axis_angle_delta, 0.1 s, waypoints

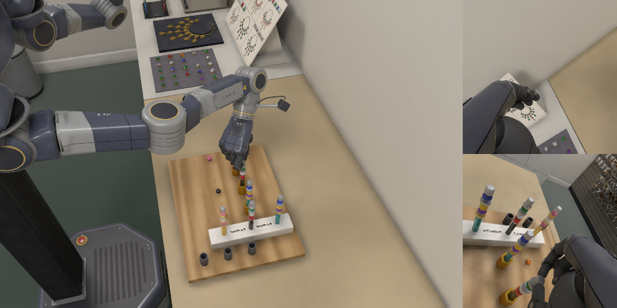R 569 -137 149, 1 -5 -100, -58 -81 3, 2, tips 18 34 106, 18 58 108, 7 45 63, -10 43 56, -22 42 51. L 505 339 417, 0 0 -100, -100 0 0, 96, tips 15 12 123, 21 -106 124, 4 -106 125, -13 -107 122, -28 -104 102. Base. Camera 390 -814 974, 15 65 -74, 97 -23 -1

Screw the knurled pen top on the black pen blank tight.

right position: 0.0 -0.2 0.0; rotation: 0.01 0.00 1.00 41.6; gripper: 1.1; thumb: 0.0 -0.7 0.1; index: -0.1 0.6 0.0; middle: 0.0 0.0 0.2; ring: 0.0 -0.1 0.1; little: 0.0 0.0 0.0
left position: 0.0 0.0 0.0
base: 0.0 0.0 0.0
